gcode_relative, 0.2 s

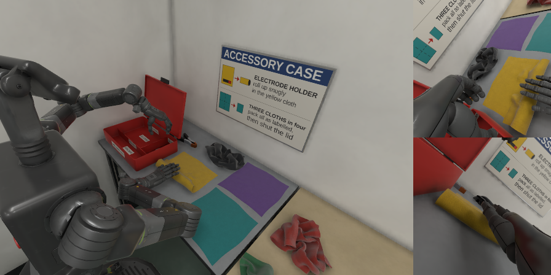R 416 78 796, 53 -1 -85, 85 -2 53, 30, tips 56 104 74, 27 143 97, 4 153 102, -18 145 98, -40 122 85. L 487 183 1019, -1 0 -100, -83 56 1, 59, tips 15 -10 124, 21 -84 125, 4 -84 125, -13 -85 122, -28 -86 109. Base. Camera -5 -537 1559, 64 54 -55, 67 -74 5

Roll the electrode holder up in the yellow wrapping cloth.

T1 G91 G1 X-2.0 Y3.6 Z-4.2 A0.3 B-0.8 C-0.4 S29.7
T2 G91 G1 X-0.6 Y1.1 Z2.6 A0.0 B-0.3 C-0.1 S59.6
